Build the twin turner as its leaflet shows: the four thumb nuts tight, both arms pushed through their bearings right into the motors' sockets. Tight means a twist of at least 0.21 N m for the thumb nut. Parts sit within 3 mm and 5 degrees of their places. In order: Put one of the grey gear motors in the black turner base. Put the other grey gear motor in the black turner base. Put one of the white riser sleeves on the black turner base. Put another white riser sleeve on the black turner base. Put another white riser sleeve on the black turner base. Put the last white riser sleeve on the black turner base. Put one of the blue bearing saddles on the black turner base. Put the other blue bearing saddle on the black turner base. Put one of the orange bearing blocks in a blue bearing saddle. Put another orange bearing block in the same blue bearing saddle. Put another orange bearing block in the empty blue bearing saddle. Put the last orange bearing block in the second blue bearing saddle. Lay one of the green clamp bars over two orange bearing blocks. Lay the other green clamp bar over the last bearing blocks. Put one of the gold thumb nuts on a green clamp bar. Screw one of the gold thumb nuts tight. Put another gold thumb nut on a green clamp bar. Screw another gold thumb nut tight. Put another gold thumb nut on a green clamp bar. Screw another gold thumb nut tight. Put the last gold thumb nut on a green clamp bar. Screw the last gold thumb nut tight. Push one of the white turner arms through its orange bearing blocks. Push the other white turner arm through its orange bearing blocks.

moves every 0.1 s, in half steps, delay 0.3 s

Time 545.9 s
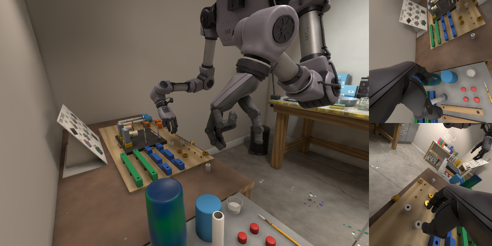C519 R476591481501600500554500416032t515523624i523570625m505570625r489540566l473538560e530530536 L528543338517592466587470461065t515493625i524414625m505413625r489460566l473463560e597526383

R500504500
hold
hold
hold
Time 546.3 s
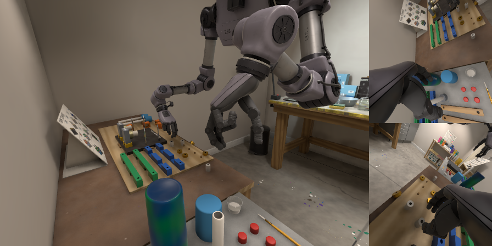C519 R476595481500600500554500416032t515523624i523570625m505570625r489540566l473538560e530531534 L528543338517592466587470461065t515493625i524414625m505413625r489460566l473463560e597526383

R498518501498502501500
R498538501t500501500i500499500m500499500
R498542501t500505500i500495500m500496500
R497538499501500502500t500508500i499492500m500492500
R497528499t500510500i499490500m500490500
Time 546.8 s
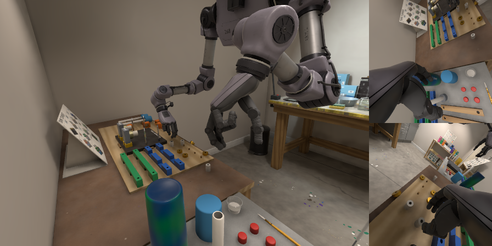C519 R476596481500600500554500416032t515523624i523570625m505570625r489540566l473538560e530531533 L528543338517592466587470461065t515493625i524414625m505413625r489460566l473463560e597526383

R500522500t500503500i500499500m500499500l500500499
Rt501512496i500494498m500495498r500500498l500500498
R500504500t503523491i499489496m500491496r500500497l500500497
Rt504529488i499484494m500486494r500500497
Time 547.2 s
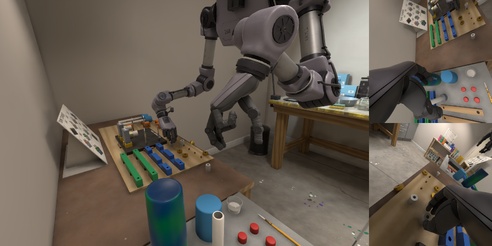C519 R475605481500600500554500416017t515530624i522563625m505563625r489540566l473538560e529532530 L528543338517592466587470461065t515493625i524414625m505413625r489460566l473463560e597526383

Rt503526489i499484494r500500497l500500498
Rt503523491i499485495m500488495r500500497l500500498
Rt502517494i499488496m500491496r500500497l500500498
R500494500r500500497l500500498
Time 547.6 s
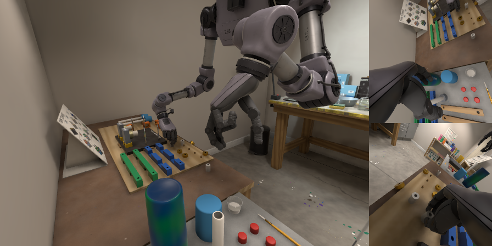C519 R475606481499600500554500416011t515535623i522562625m505561624r489540563l473538557e529532529 L528543338517592466587470461065t515493625i524414625m505413625r489460566l473463560e597526383

R500472500r500501497l500501498
R500448500l500501498
R497426502
R491414504t502521492i499487496m500490496r500501498l500501498
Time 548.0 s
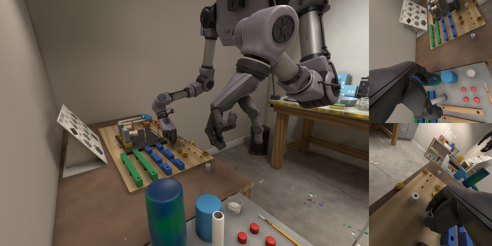C519 R475606481499600500553500416012t515534623i522562625m505561624r489540559l473538555e529532530 L528543338517592466587470461065t515493625i524414625m505413625r489460566l473463560e597526383

R480412509t503524490i499486495m500488495
R467416515t503527488i499484494m500487494r500501499
R453432523r500501500l500501499
R442446528r500501500
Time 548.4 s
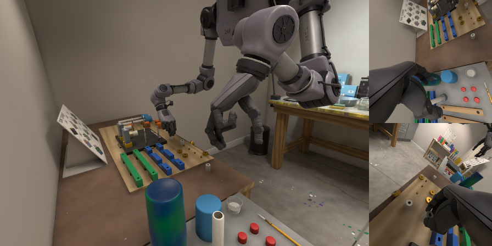C519 R475592481499600500553501415012t515534623i522561625m505561624r488541557l473539552e530531535 L528543338517593466587470461065t515493625i524414625m505413625r489460566l473463560e597526383

R442468528
R447480525501500497500t502519492i499488495m500490495
R461492517t502517494i499489496m500491496
R474496511
